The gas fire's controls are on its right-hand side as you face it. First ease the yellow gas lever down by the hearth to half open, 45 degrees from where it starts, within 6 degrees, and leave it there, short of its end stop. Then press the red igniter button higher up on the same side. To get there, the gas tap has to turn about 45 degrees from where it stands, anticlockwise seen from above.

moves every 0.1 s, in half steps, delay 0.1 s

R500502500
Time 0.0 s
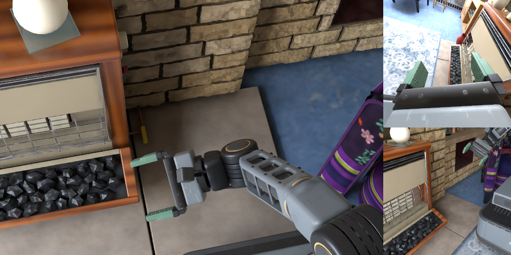C565 R490784351406527481471457585094e567713306

R501508505498502499500
R502518513495506497500
R502536527489512491500
R504554540485516486500
R506570552481522484500
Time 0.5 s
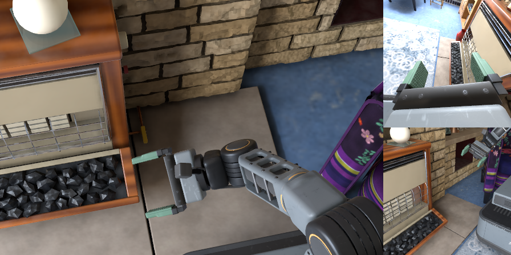C565 R491791356406532486475465590094e564713311

R506578560480524483500
R508584565480526483500
R510588569481528482500
R510588569484530484500
R511590572486530485500
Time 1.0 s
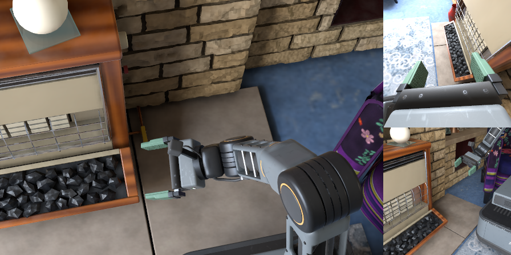C565 R493812373410544502494484599094e556718331

R512592573485530486500
R513592571487528487500
R513590568487528490500
R513590568488530493494
R514590569490530494500
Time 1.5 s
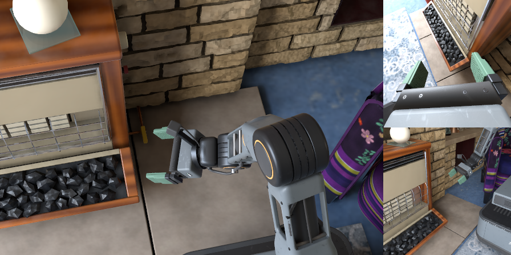C565 R497836391417553518519497598094e549731352

R514590569491530495489
R513588568490532497500
R512592570491532499489
R511590567493532500500
R511588567495532501494
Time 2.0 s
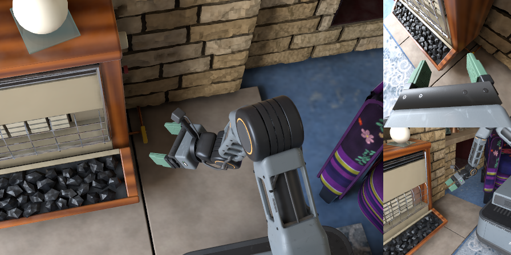C565 R501860408426558535545505589078e545750368

R510590569493534503500
R507590570494534506500
R502588567494534506500
R499590564494534506500
R492592565493536508500
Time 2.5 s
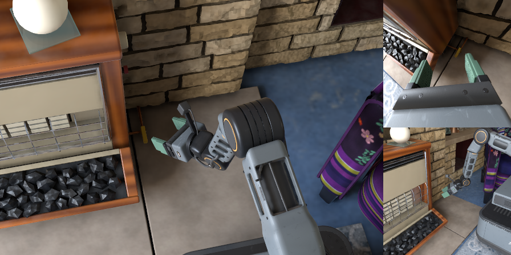C565 R503884426437557552569512571072e542774377

R486590562494534510500
R478588557492532509500
R469584549491530511500
R467566539492524509500
R472546523493516508500
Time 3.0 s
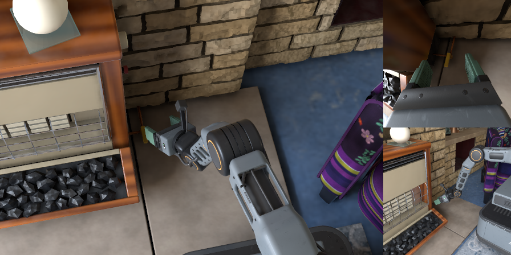C565 R498907439448557563584523549072e536800377

R482522515495510504500
R490508506
hold
hold
R500502500502500501487
R498508499
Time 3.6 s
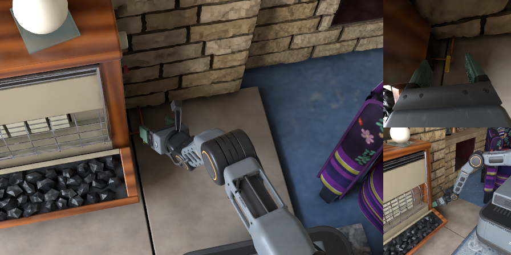C565 R495909441449558564586526544072e535804376

R498518496
R492530493500498500500
R490542494
R487546495
R485546498
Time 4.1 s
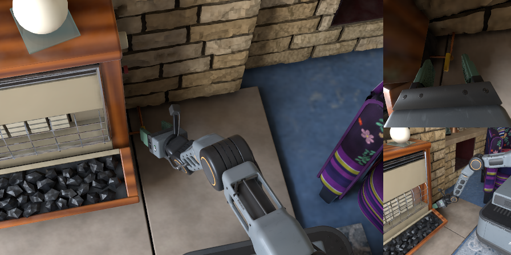C565 R494916440449557564585526545059e534813373

R486542501
R487540502
R489534503
R489530503
R492520502
